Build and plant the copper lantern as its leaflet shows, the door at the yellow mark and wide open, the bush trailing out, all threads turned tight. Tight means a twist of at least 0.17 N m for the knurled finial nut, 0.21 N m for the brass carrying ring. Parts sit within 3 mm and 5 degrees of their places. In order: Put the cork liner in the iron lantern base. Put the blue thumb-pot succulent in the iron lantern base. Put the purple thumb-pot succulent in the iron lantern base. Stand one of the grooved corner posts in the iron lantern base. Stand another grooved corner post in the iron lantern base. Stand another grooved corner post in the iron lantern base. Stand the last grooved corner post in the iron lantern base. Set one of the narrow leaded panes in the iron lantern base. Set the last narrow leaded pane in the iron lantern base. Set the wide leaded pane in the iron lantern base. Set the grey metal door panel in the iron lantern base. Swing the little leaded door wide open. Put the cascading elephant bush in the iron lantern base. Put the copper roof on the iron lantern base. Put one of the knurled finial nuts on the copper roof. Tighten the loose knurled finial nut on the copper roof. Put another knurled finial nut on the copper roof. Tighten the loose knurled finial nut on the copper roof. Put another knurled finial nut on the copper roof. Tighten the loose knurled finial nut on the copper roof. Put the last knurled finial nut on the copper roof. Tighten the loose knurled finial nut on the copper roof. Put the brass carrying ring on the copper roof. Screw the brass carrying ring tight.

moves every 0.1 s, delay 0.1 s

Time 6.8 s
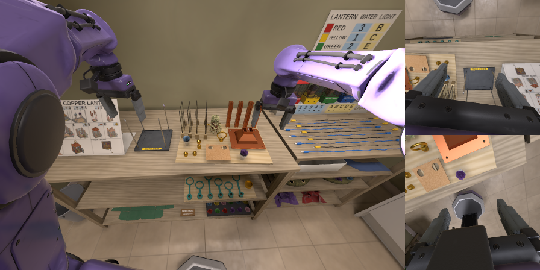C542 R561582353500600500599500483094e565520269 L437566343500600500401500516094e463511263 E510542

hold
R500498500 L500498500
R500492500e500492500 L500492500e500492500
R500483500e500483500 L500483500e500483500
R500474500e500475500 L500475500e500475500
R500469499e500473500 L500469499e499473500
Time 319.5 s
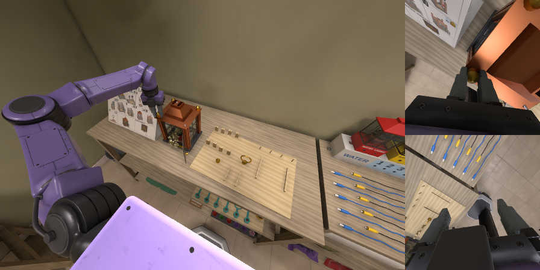C550 R652577271500600500533500406094e588509218 L441620383500600500600500496023e397559313 E526550

L500500501500563500500
L500500501500567500500
L500500501500568500500
L500500501500568500500
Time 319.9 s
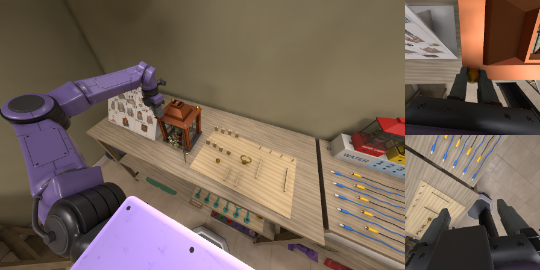C550 R652577271500600500533500406094e588509218 L441620383500600500573500432023e397558313 E526550

L500500501500568500500
L500500501500568500500
L500500500500568500500
L500500500500568500500
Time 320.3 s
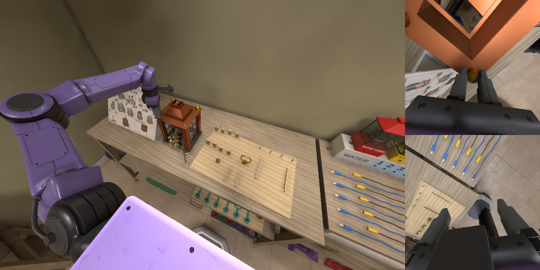C550 R652577271500600500533500406094e588509218 L441621384500600500498500400023e397557313 E526550

L500500500500567500500
L500500500500567500500
L500500500500568500500
L500500500500564500500
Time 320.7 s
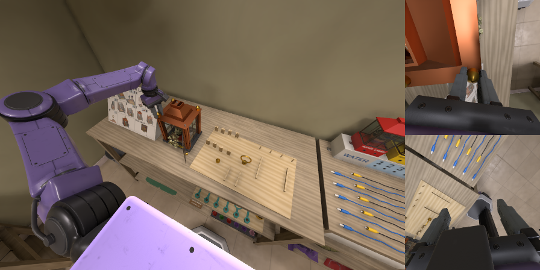C550 R652577271500600500533500406094e588509218 L441621383500600500425500434023e397556312 E526550

L500500500500545500500
hold
hold
L500500500500501500500
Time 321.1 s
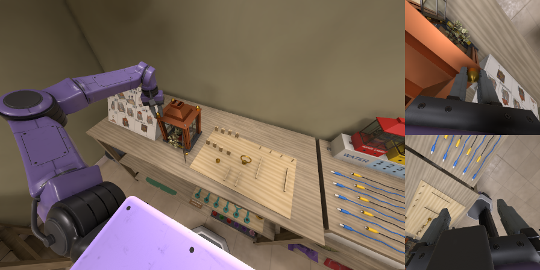C550 R652577271500600500533500406094e588509218 L441621383500600500401500488023e398555312 E526550

hold
hold
L500499500500475500510
L500498500500451500507
L500497500500433500500
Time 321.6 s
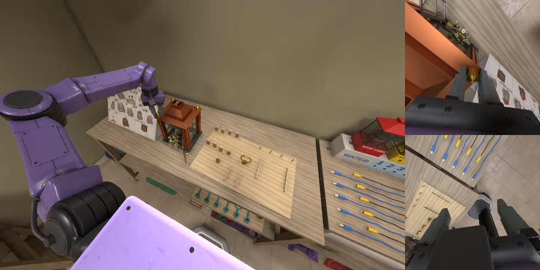C550 R652577271500600500533500406094e588509218 L441621383500600500402500482033e398555312 E526550

L500497500500429500500
L500496500500428500500
L499496500500428500500
L499496500500429500500
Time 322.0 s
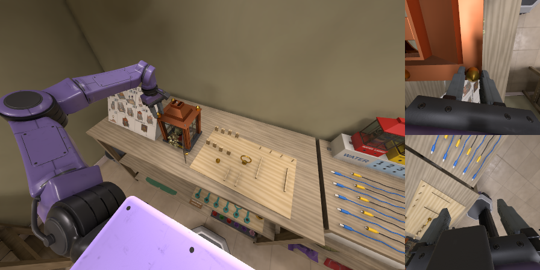C550 R652577271500600500533500406094e588509218 L441619383500600500448500414030e398555312 E526550

L500496500500429500500e498506500
L500497500500429500500
L500499499500428500500
L500500500500428500500
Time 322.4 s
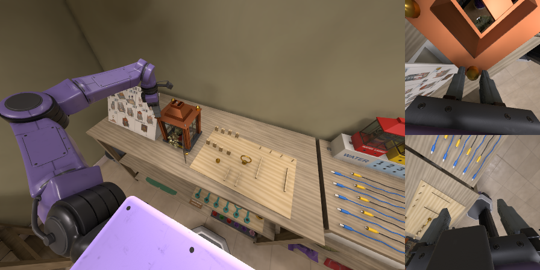C550 R652576271500600500533500406094e588509218 L441618383500600500533500406030e397557312 E526550

L500500500500428500500
L500499500500428500500
L500499500500428500500
L500500500500429500500
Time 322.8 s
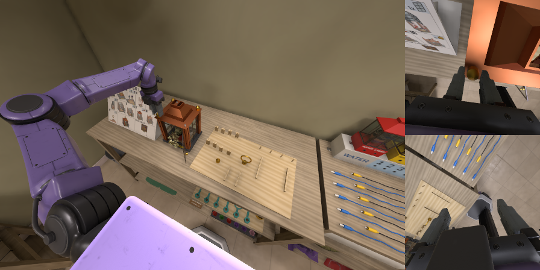C550 R652576271500600500533500406094e588509218 L441618383500600500594500466030e397558312 E526550

L500500500500429500500
L500500500500428500500
L500500499500428500500
L500500499500428500500
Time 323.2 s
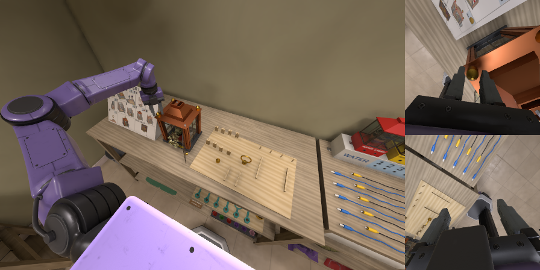C550 R652576271500600500533500406094e588509218 L441618384500600500586500551030e396559312 E526550

L500499500500429500500
L500500500500429500500
L500500500500428500500
L500502500500428500500
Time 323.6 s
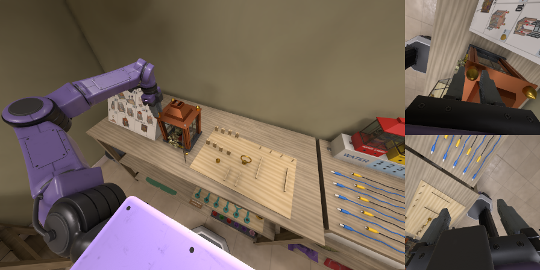C550 R652576271500600500533500406094e588509218 L441618384500600500515500599030e396560312 E526550

L500503500500428500500
L500505500500429500500
L500507500499433500500
L500505500500453500500
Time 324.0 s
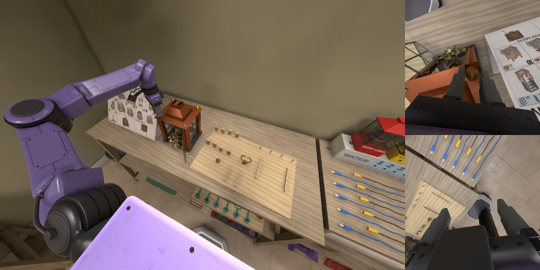C550 R652576271500600500533500406094e588509218 L441619383500600500432499574030e396561313 E526550

L501502500500476500500
hold
hold
hold
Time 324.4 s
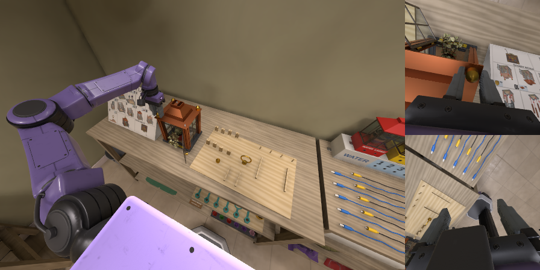C550 R652576271500600500533500406094e588509218 L441620383499600500408499540030e396562313 E526550

L500500500500525499470
L499500500500549500500
L499500500500567500500
L499500500500571500500
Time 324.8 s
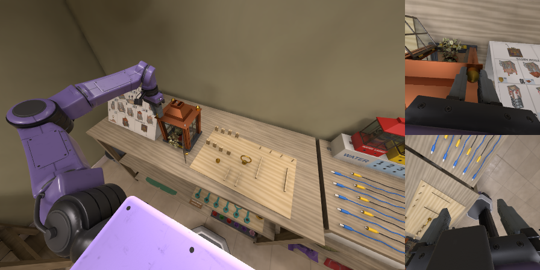C550 R652576271500600500533500406094e588509218 L441620383500600500421500561024e396561313 E526550

L499500500500572500500
L499500500500572500500
L499500500500572500500
L499500501500572500500
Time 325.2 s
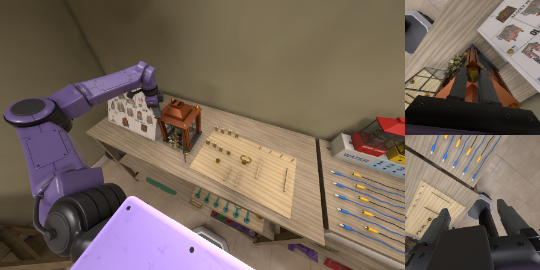C550 R652577271500600500533500406094e588509218 L441620383500600500497500600024e396560313 E526550

L499500501500572500500
L499500501500571500500
L499500501500571500500
L499500501500572500500
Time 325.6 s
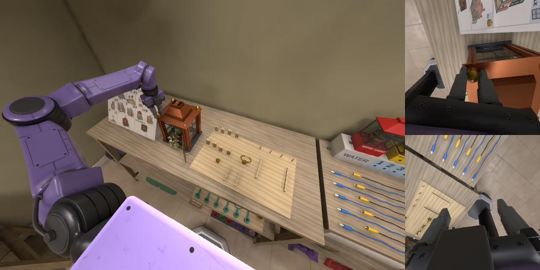C550 R652576271500600500533500406094e588509218 L441620384500600500576500565024e396559313 E526550

L499500501501572500500
L500500501501572500500
L500500501501572500500
L500500501500572500500
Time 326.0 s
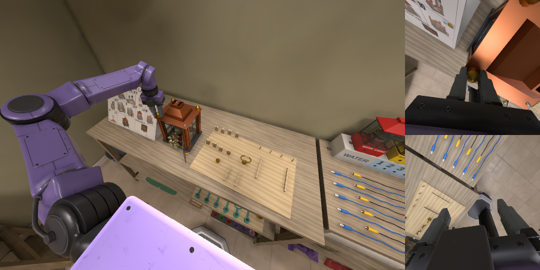C550 R652577271500600500533500406094e588509218 L441620383500600500599500483024e397558313 E526550

L500500501500572500500e500500500
L500500501500571500500
L500500501500571500500
L500500501500572500500
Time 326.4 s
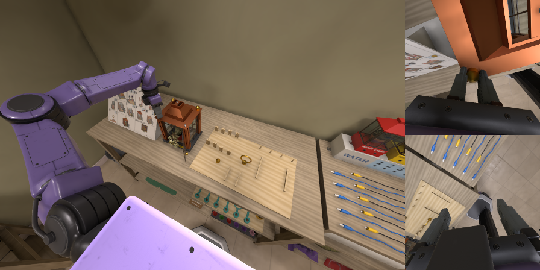C550 R652577271500600500533500406094e588509218 L441620383500600500549500413024e397558313 E526550

L500500501500572500500
L500500500500572500500
L500500500500572500500
L500500500500572500500
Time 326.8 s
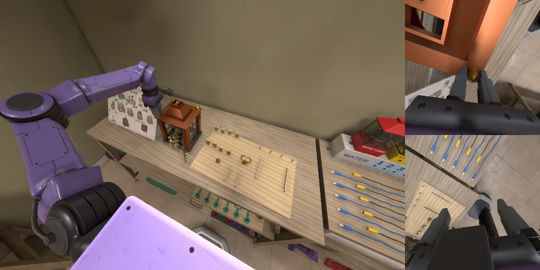C550 R652577271500600500533500406094e588509218 L441620383500600500464500407024e397556313 E526550

L500500500500572500500
L500500500500567500500
L500500500500547500500
hold
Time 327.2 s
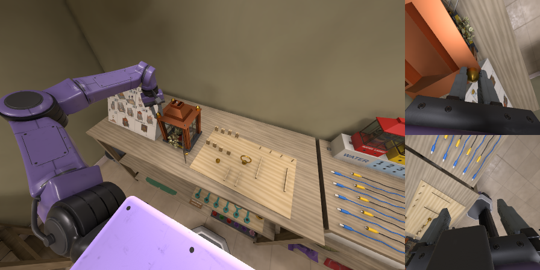C550 R652577271500600500533500406094e588509218 L441620383500600500405500468024e398555312 E526550

L500500500500507500500
hold
hold
L500499500500477500510
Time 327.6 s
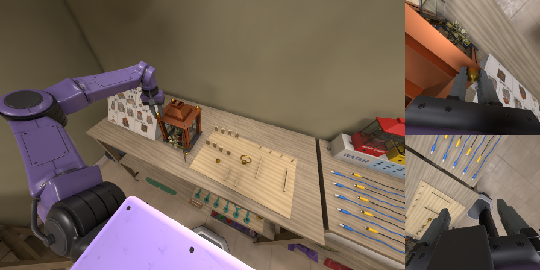C550 R652577271500600500533500406094e588509218 L441620383500600500401500489024e398555312 E526550

L500498500500453500506
L500497500500436500500
L500497500500433500500
L499497499500433500500
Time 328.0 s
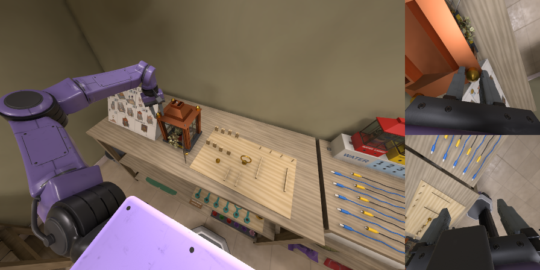C550 R652577271500600500533500406094e588509218 L441620384500600500415500447030e398555312 E526550

L499496499500432500500
L500496500500432500500
L500496500500432500500
L500498500500432500500
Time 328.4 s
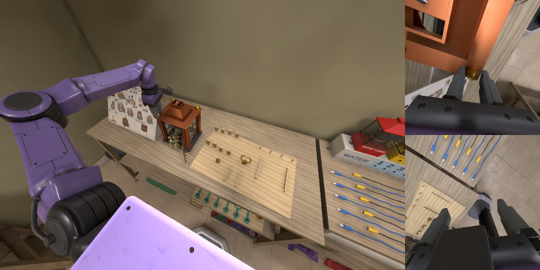C550 R652577271500600500533500406094e588509218 L441618383500600500483500402030e397556312 E526550

L500499500500432500500
L500500500501433500500
L500500500500433500500
L500500500500433500500
